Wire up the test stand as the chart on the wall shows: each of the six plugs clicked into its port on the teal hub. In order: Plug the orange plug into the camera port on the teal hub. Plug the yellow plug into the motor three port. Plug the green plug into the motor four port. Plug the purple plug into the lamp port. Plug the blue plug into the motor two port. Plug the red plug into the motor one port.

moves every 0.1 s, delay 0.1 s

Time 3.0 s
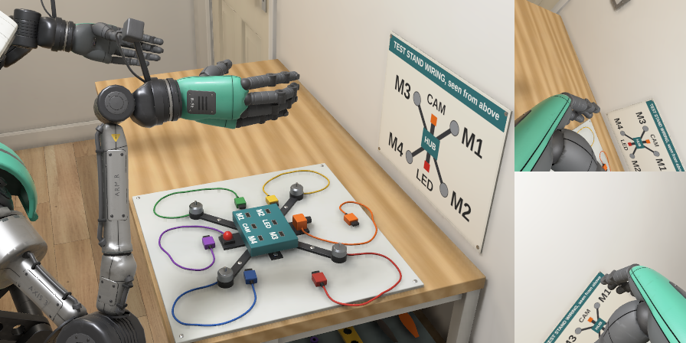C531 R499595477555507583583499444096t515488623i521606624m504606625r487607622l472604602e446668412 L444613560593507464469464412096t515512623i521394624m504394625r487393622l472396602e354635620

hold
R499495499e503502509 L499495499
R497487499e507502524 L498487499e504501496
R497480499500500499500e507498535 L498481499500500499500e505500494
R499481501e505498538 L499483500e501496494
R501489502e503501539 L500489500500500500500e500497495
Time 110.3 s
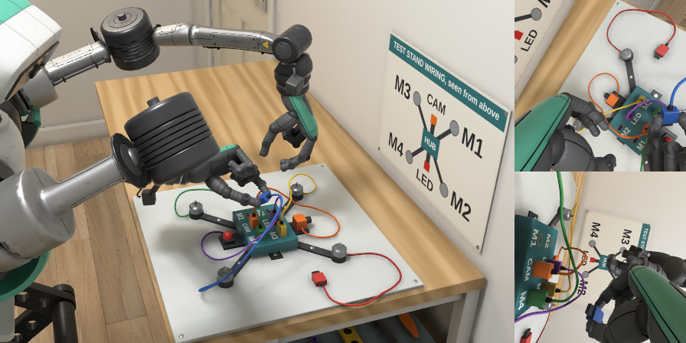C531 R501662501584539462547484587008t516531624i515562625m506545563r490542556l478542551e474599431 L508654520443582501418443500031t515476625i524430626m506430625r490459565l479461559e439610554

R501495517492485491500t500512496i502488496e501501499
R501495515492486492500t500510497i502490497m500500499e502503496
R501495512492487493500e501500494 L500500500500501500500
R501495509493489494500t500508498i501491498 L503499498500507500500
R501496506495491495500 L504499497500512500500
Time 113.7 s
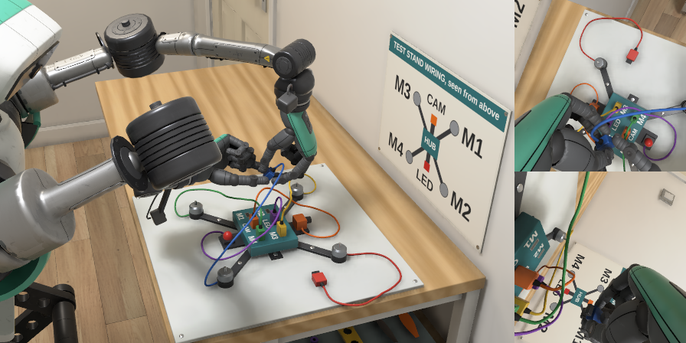C531 R502659510597519484518494598008t516531624i515562625m506545562r490543556l478542551e474599429 L506656508440579510421439511012t515466625i524440626m506438625r490459566l479461560e442610547

Lt500497500i500501500m500504501
Lt500500499m500502500
Lt500493498i499505498m500502499r500500499l500500499
Lt501488496i499508497m500503497r500500497l500500498
Lt501485495i499509497m500505497l501500497
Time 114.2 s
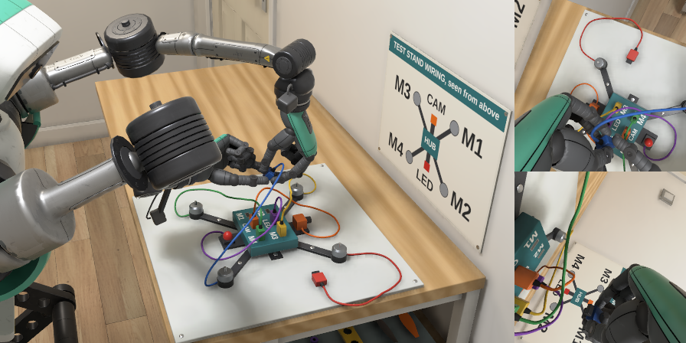C531 R502659510597519484518494598008t516531624i516562625m506545562r490543556l478542551e474599429 L506656508440579510421439511009t515465625i524441626m506441625r490459565l479461559e442610547

Lr500500497
Lr500500497l501499497
Lt501487496
L500499500r499500497l500500498
Lr499500497l500500498
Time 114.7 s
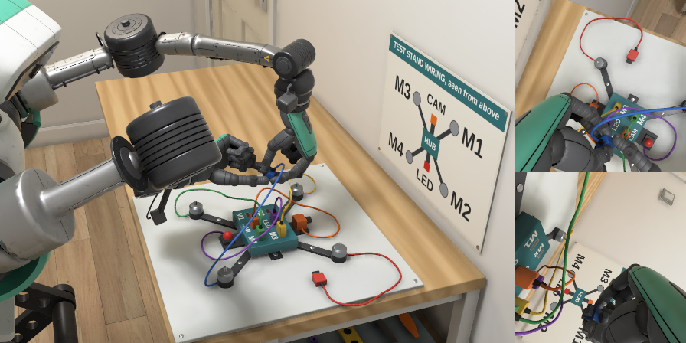C531 R502659510597519484518494598008t516531624i516562625m506545562r490543556l478542551e474599429 L506656508440579510421439511008t515464624i524442626m507441625r491459561l479460555e442610547

hold
Lr500499497l500499498
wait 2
Rt500504499i501495499 Lt502481493i497511496m499508496r500499499l500499499
R499500500t501500500i500499500 Lt502480493i497512496r500499499
Rt500499500i500501500 Lm499509496l500499499
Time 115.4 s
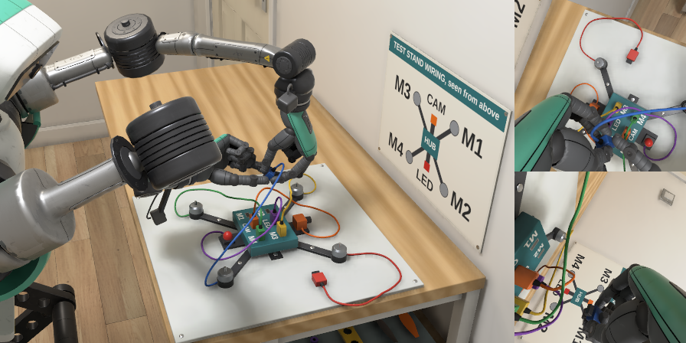C531 R502659510597519484518494598008t515531624i516563625m506545562r490543556l478542551e474599429 L506656508440579510421439511008t515464624i524442626m507441625r490458557l478459552e442610547

Rt500498500i500501500 Lr500499499
Rt500498500i500502500
Rt500497500i500502500
Rt500497500i500503500
Rt500497500m500499503r500499502l500499502
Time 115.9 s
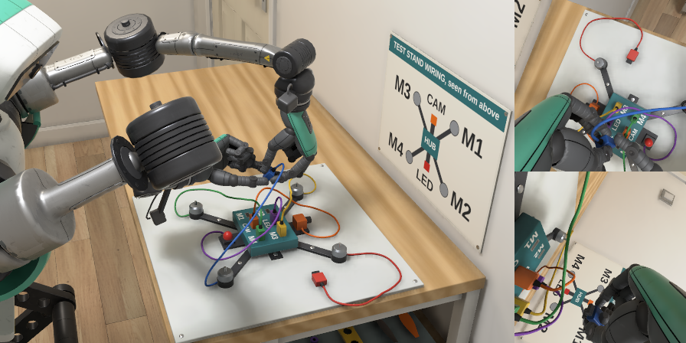C531 R502659510597519484518494598014t515527624i515566625m506545562r490543556l478542551e474599429 L506656508440579510421439511007t515464624i523442626m506441624r490457556l478458551e442610547

Ri500502500m500499506r500498504l500499503
Rr500498507l501498506
R498499500m500500506l501499503
R494498501i500501500m500500502l500500502
R486497502m500500502r500500502l500500502e501504504
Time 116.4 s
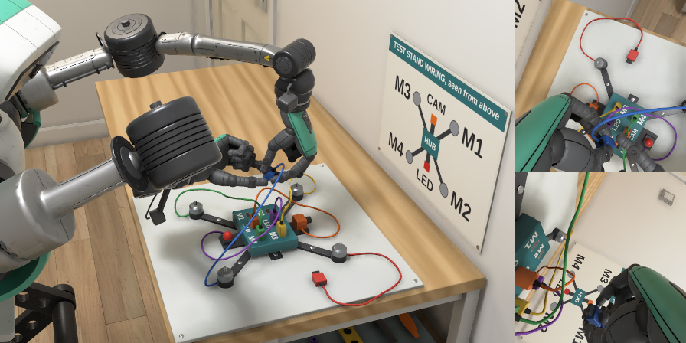C531 R501658510597519484518494598016t515525624i515569625m507544570r490541563l478540556e473598430 L506656508440579510421439511007t515464624i523442626m506441624r490457556l478458551e442610547

R477495504m500500502r500500502e504509504
R477488502501501501500r500500502
R487477497503505504500m500500502l500500502
R497470489505508507500m500500502
R503471479508511509500m500500502r500499501 L500499499
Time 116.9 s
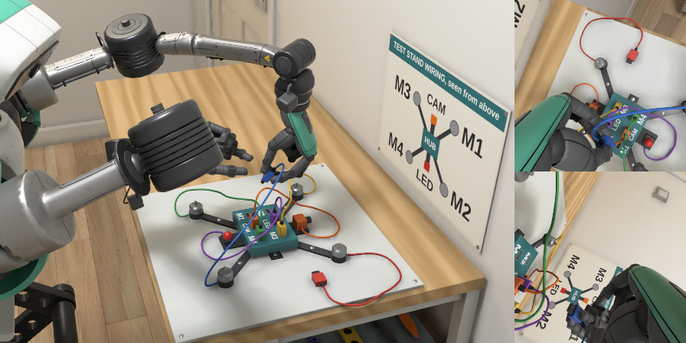C531 R493650508594526479524491597016t515525624i515569626m507543572r490541565l478540559e474599427 L506656509440579510421439511007t515464624i523442626m506441624r490457556l478458551e442610547

R507477471509513510500m500500502l501499501
R510483467509513511500e498498469
R512489466509513511500e498500466
R513493465508513511500e498505466
R515497464508514511500e498508466 L502500500501499498500
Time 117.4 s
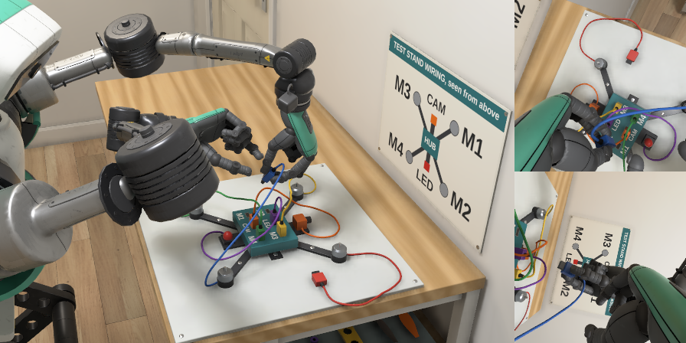C531 R498642490580549464549483586016t515525624i515569626m507543574r490540566l479539560e473599409 L506656508440579510421439511007t515464624i523442626m506441624r490457556l478458551e442610547

R517499465509514510500e497509465 L507500500501497495500
R519502466509513510500e495511468 L510504503500494491500
R521504467508513511500e494512469 L509511507500492488500
R524505469508513511500e493512472 L504515511501491486500t503480493e487496527
R526507471509513511500e493512475 L498518513501491485500e485495531
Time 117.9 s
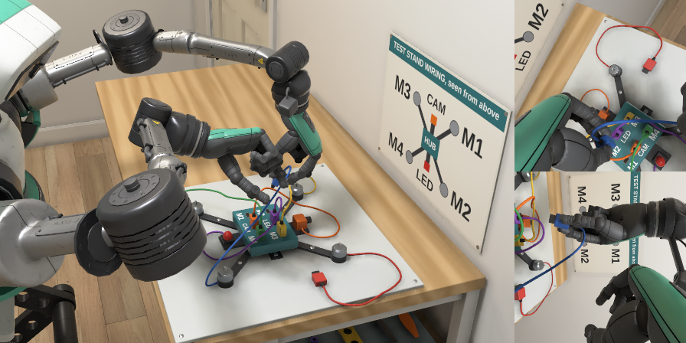C531 R508645471557570457572483567016t515525624i515569626m507543574r490540566l479539560e470605391 L510660511454589505411454500007t515464624i523442626m506441624r490457556l478458551e439609554

R527509473509513511500 L494518513501491485500
R529512475509513511500 L491518512500490485500
R531514478509513510500 L490518511500490486500
R532515481508513510500 L489518511501491486500
R531515483508513510500 L489517510501491486500
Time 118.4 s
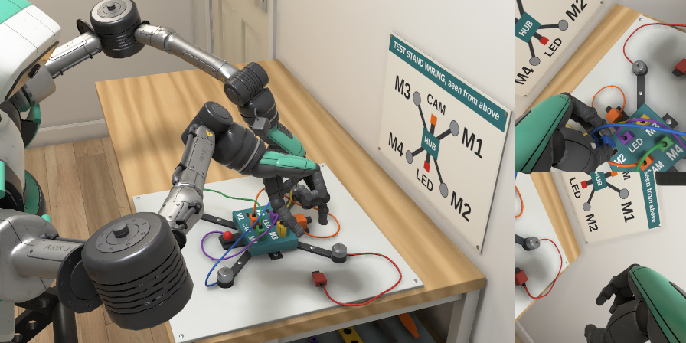C531 R521651459533585459588488547016t515525624i515569626m507543574r490540566l479539560e468611384 L508670517478597500404478484007t515464624i523442626m506441624r490457556l478458551e431608567

R529515486508512510500 L490516509500491487500
R525513489507510509500e503503503 L491513507500493489500
R520510492506508507500 L493509504500494490500
R513506495504506504500 L496505502500496493500
L499502501
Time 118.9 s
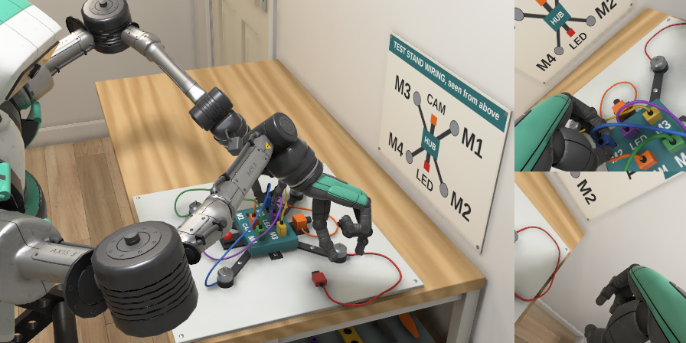C531 R535659453509594467596500527016t515525624i515569626m507543574r490540566l479539560e470614385 L504677520501600499405501470007t515464624i523442626m506441624r490457556l478458551e424609576

hold
R499499500
L499500500
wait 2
L500500501
L499500501500499500500
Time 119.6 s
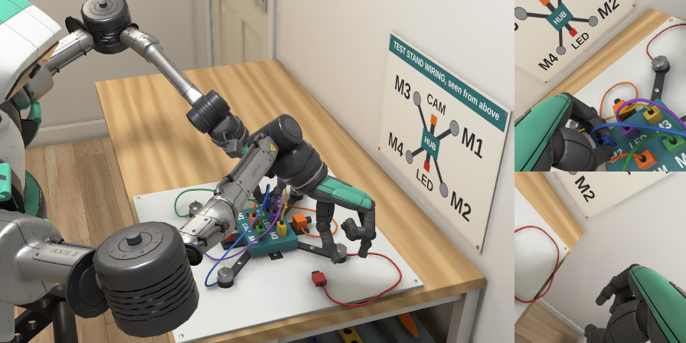C531 R535659453510594467596500527016t515525624i515569626m507543574r490540566l479539560e470615385 L504677521501600499405501470007t515464624i523442626m506441624r490457556l478458551e424609576

hold
L500500500
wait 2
L501501501499498500500
L502502502497495500500
L502503502
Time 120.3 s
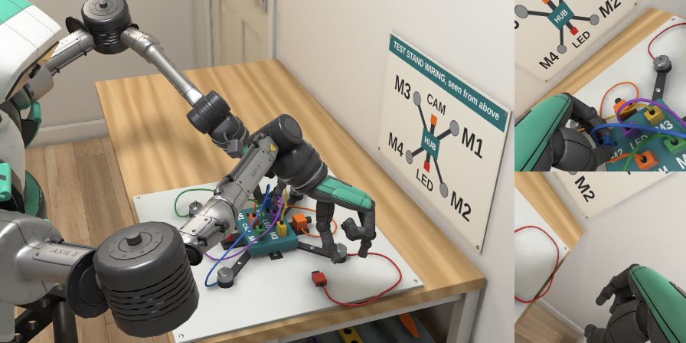C531 R535659453510594467596500527016t515525624i515569626m507543574r490540566l479539560e470615385 L505678521501600498406500467007t515464624i523442626m506441624r490457556l478458551e424610576

L501504501
L500505500
L499504500
L500505500
L500505500
